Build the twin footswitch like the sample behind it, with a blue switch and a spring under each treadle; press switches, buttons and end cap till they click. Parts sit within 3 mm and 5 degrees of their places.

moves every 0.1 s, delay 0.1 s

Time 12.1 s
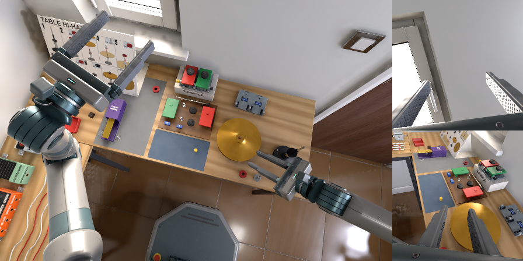C575 R557707280439560551564500577039e666650197 L472603333559498581581508442111e401683278

R500549498 L559472509521517492500
R499535498e494518503 L559471508520516488500
Re496509504 L558471507519515485500
L556472507518514483500
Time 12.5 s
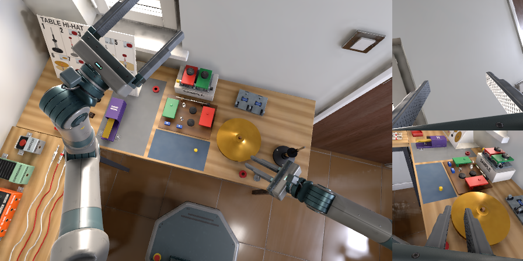C575 R557724280438560551564501577026e664659197 L490595336572478566570516430111e415689281

R500502499 L553474507516513481500
L550477507513512478500
L547480507511511476500
L545485507508510475500
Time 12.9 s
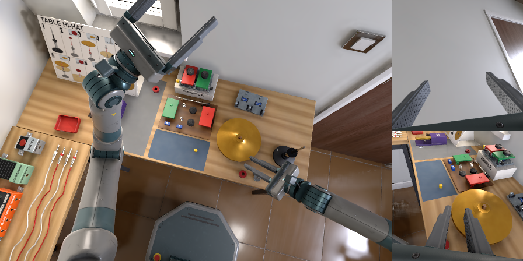C575 R557726280439560551564500577026e664660197 L507587339574454550562517423111e433696282

L542489508505509474500
L539496510502508474500
L536502511500507475500
L534510513498505477500
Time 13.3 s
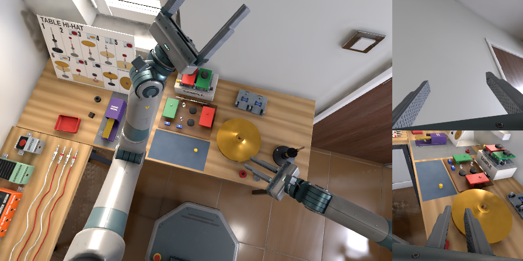C575 R557726280439560551564500577026e664660197 L521583341563433539557506418111e450700280

L536522519494503479500
L540535525490501481500
L544546528486499484500
L546552529484497486500
